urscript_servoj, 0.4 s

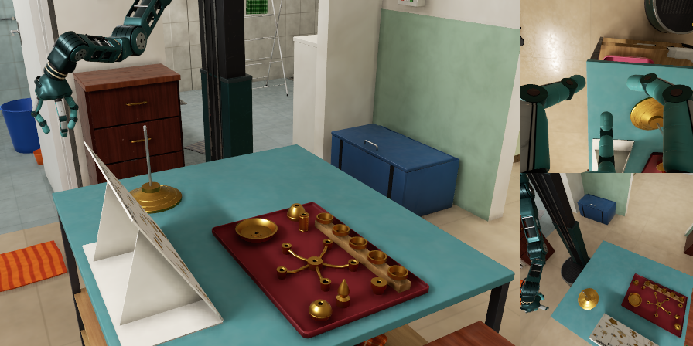R joints -36 48 56 -36 -86 -116, 579 285 190, -1 0 -100, -86 50 1, 60, tips 0 -38 153, 33 19 152, -33 19 152. Torso joints 812. Base. Camera 856 1821 677, -48 -78 -40, -85 53 -1
servoj([-0.6362, 0.8309, 0.9738, -0.6313, -1.5013, -2.0315])
rq_move(152)
set_thumb([0.000, -0.038, 0.153])
set_index([0.033, 0.019, 0.152])
set_middle([-0.033, 0.019, 0.152])
set_torso([0.812])
set_base([0.000, 0.000, 0.0000])

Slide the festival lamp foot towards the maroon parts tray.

servoj([-0.6356, 0.8336, 0.9656, -0.6315, -1.4961, -2.0287])
set_index([0.033, 0.019, 0.153])
set_middle([-0.033, 0.019, 0.153])
set_base([-0.002, 0.000, 0.0015])
